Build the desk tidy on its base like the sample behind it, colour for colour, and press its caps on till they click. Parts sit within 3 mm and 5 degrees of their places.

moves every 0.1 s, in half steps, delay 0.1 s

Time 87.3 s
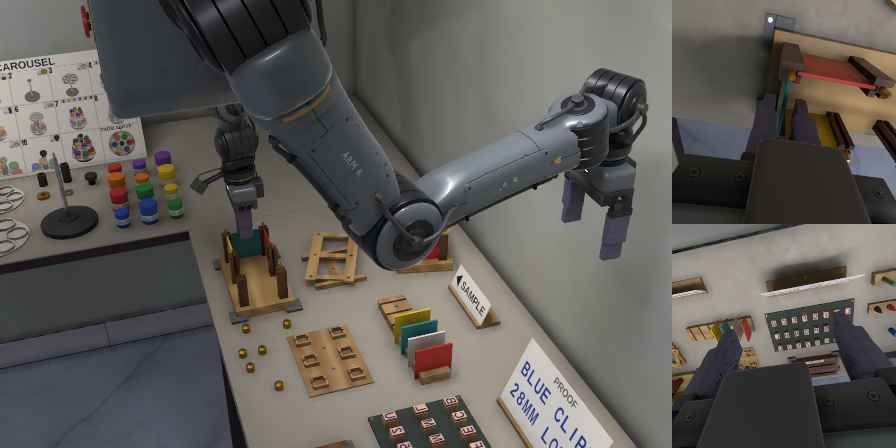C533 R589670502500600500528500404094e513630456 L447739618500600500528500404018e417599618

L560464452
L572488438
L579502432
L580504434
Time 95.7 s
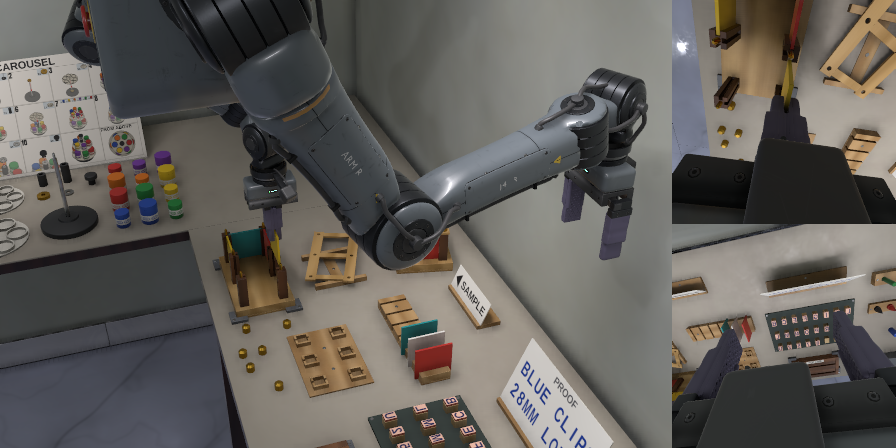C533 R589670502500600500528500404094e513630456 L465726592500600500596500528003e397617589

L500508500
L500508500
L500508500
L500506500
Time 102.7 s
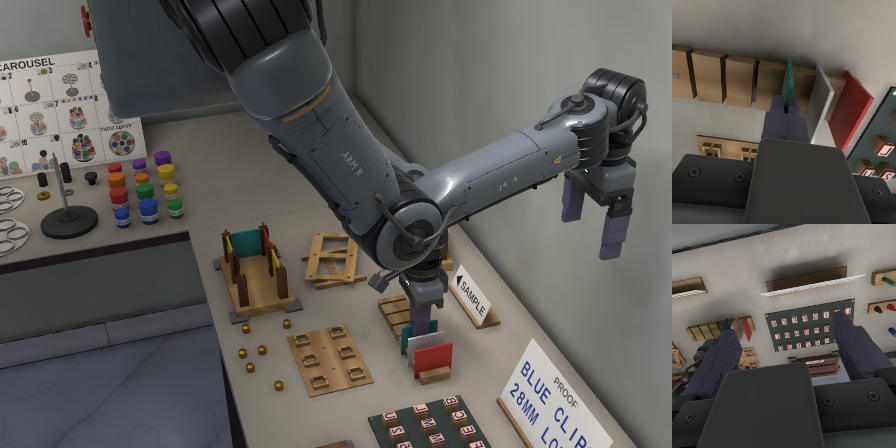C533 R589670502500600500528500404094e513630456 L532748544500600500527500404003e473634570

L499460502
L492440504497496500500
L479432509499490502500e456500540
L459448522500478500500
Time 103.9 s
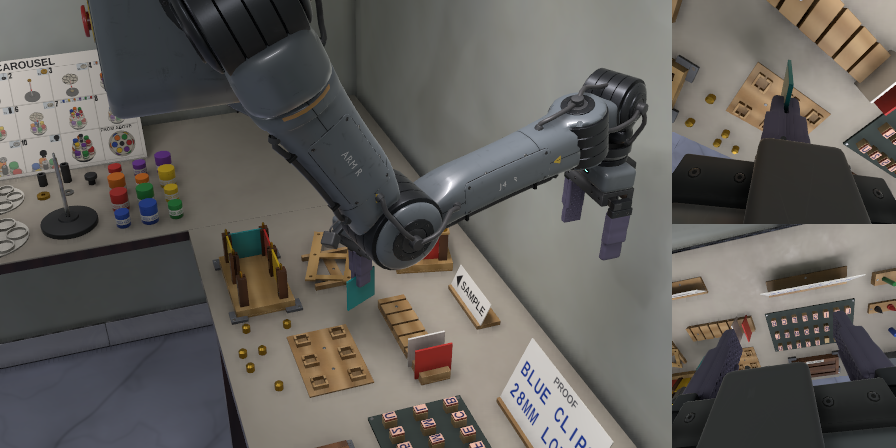C533 R589670502500600500528500404094e513630456 L504728558500600501571500429003e435633587

L430486535500462500500e432472522
L431484537500464500500
L429486537500464500500
L429486537500464500500
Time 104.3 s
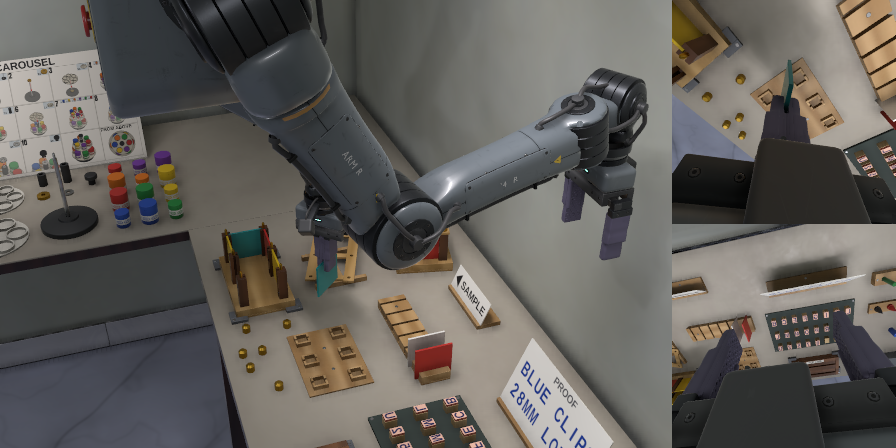C533 R589670502500600500528500404094e513630456 L489725565500600500588500452003e419627591

L430486535500464500500
L430486535500462500500
L429488537500462500500
L429490537500464500500
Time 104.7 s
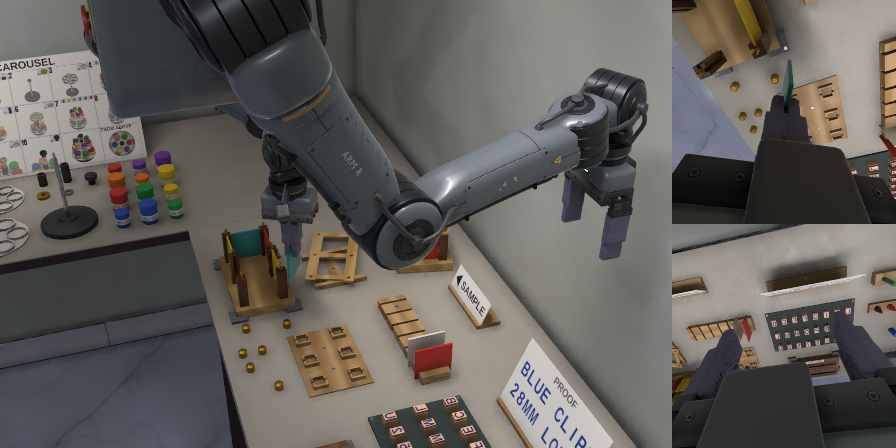C533 R589670502500600500528500404094e513630456 L473721573500600500598500479003e404618593

L430490535500464500500e450450511
L430492535500462500500e454450509
L431494537500464500500
L437502533500468500500
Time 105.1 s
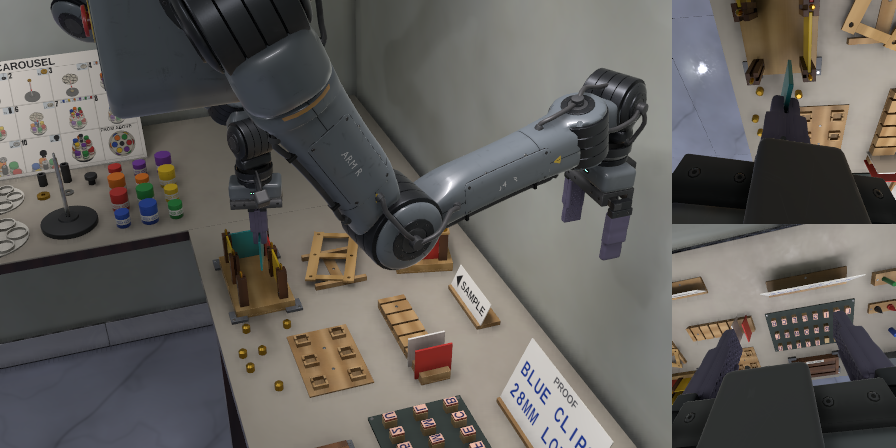C533 R589670502500600500528500404094e513630456 L457719581500600500600500508003e392607595

L447512526500472500500
L469518515500484500500
L488520506502494501500
L499514502
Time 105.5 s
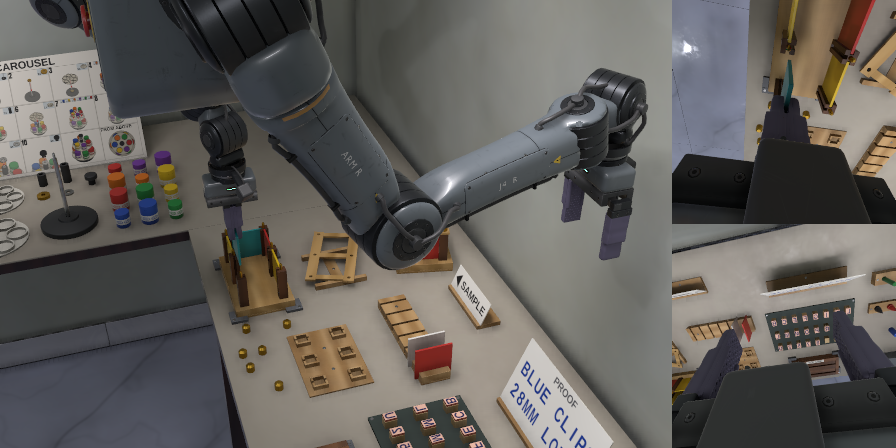C533 R589670502500600500528500404094e513630456 L446721586500600500596500527003e386602593

hold
hold
hold
hold
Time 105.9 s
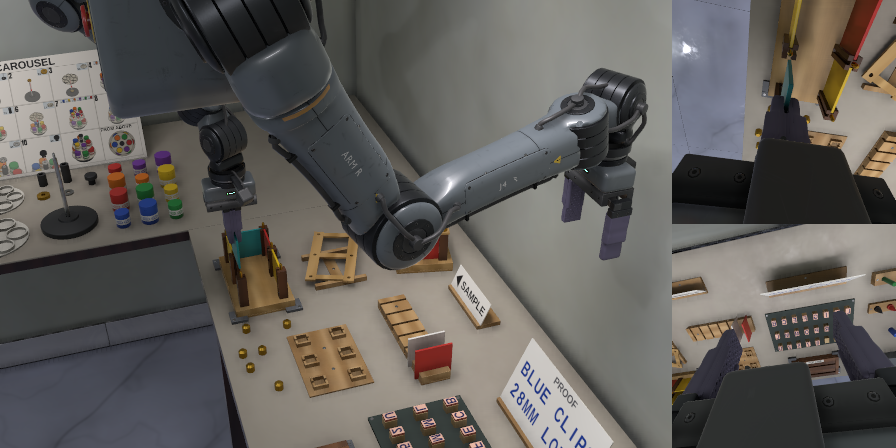C533 R589670502500600500528500404094e513630456 L446723587500600501596500528003e386603593

L500504500
L498506499
L498508499
L500508500
L502508501
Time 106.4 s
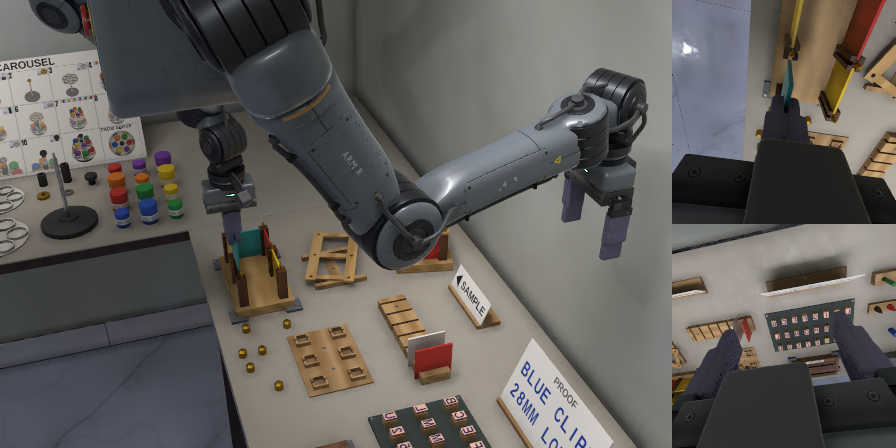C533 R589670502500600500528500404094e513630456 L445724587499600500596500528003e387603592

L502508501
L500510500
L500510500
L500508500
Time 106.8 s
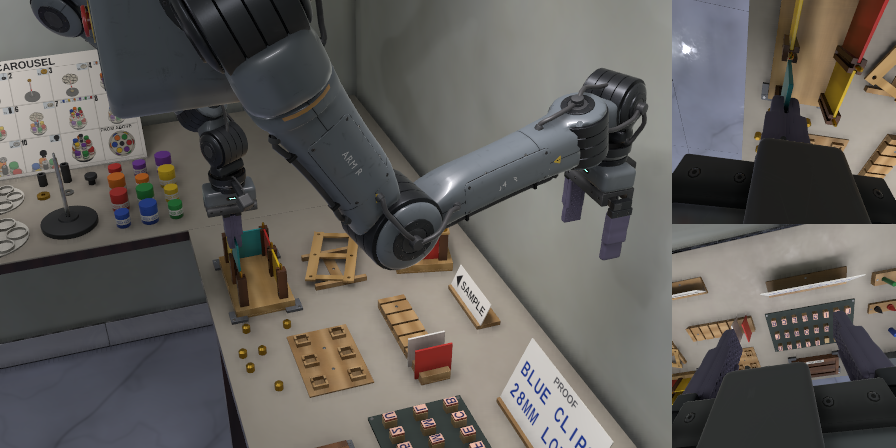C533 R589670502500600500528500404094e513630456 L446726587500600501596500528003e387605591

L500508500
L500508500
L500508500
hold
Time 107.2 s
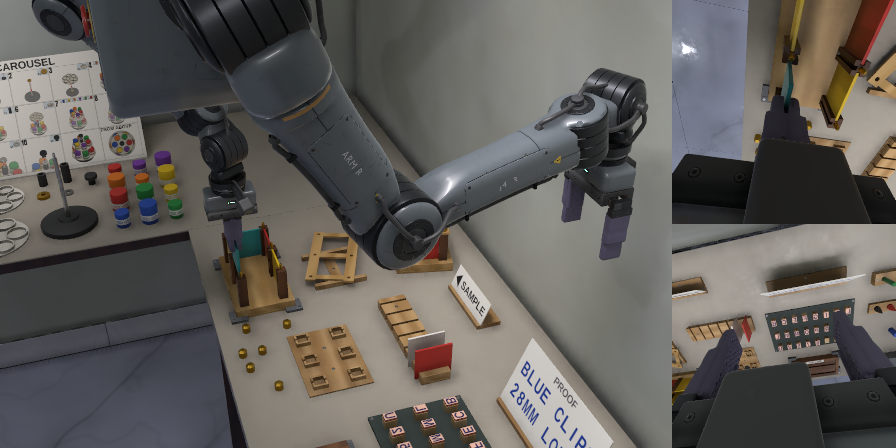C533 R589670502500600500528500404094e513630456 L445728587500600500596500528003e388606591

hold
hold
L500524500
L500548500
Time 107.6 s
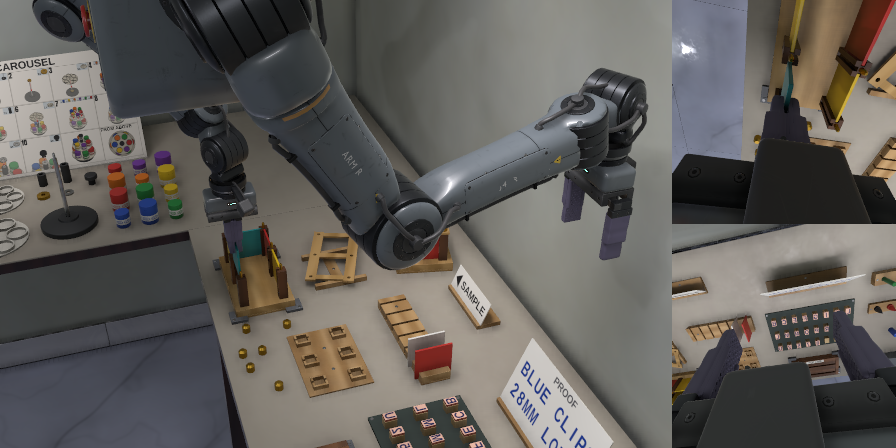C533 R589670502500600500528500404094e513630456 L445729587500600501596500528003e388606591

L501560498e525534486
L500560500e527534487
L499542502
L500520500500500500515
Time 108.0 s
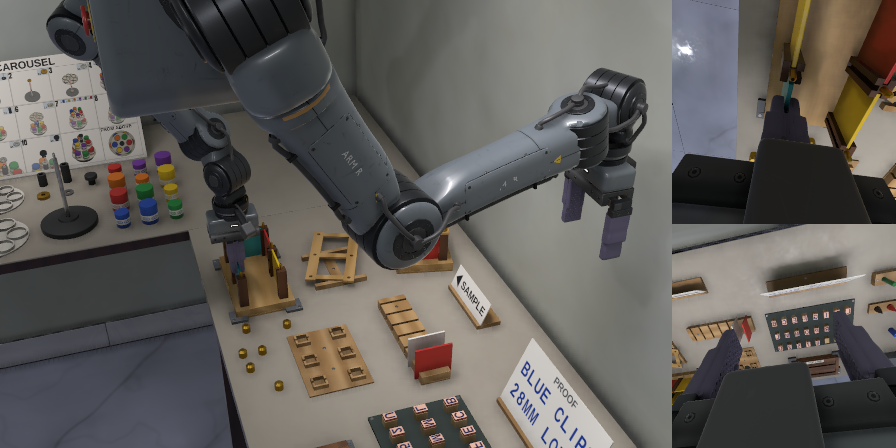C533 R589670502500600500528500404094e513630456 L446743587500600500596500528003e394615587

L500508500
hold
L500500500
hold
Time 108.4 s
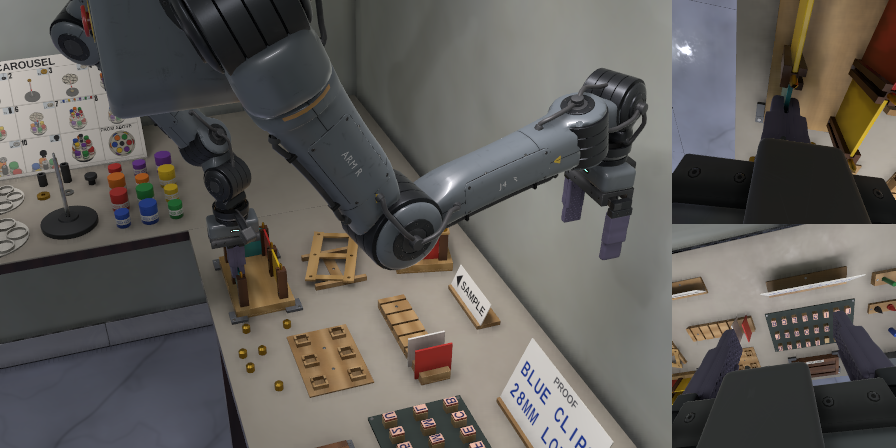C533 R589670502500600500528500404094e513630456 L445743587500600500596500528008e394615587

hold
hold
hold
L504476498
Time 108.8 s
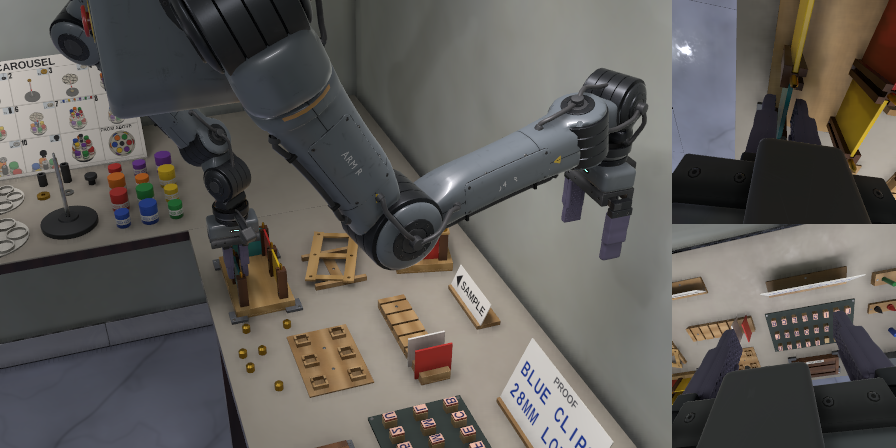C533 R589670502500600500528500404094e513630456 L445744587500600500596500528018e394615587

L509454494500504500500
L526442484500514500500
L547444472498524499500
L564466463500532500500e526508519
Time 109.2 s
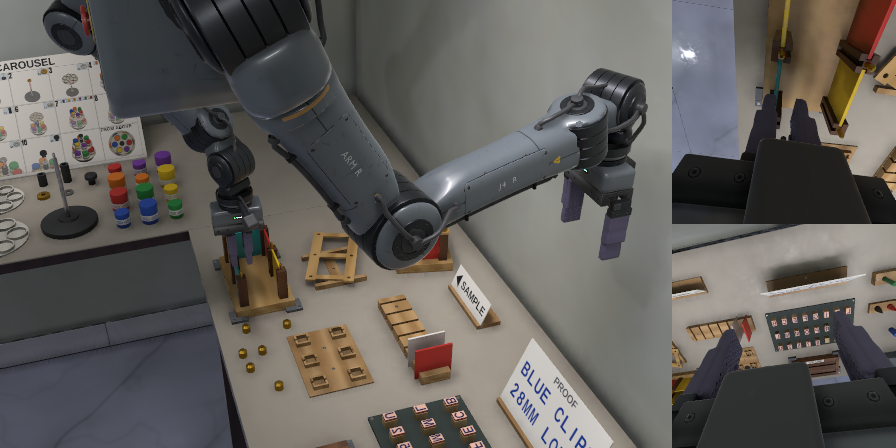C533 R589670502500600500528500404094e513630456 L451732583500600500598500518018e392611590

L571490457500536500500
L575502455500538500500
L575506455499538502500
L576506456500538500500
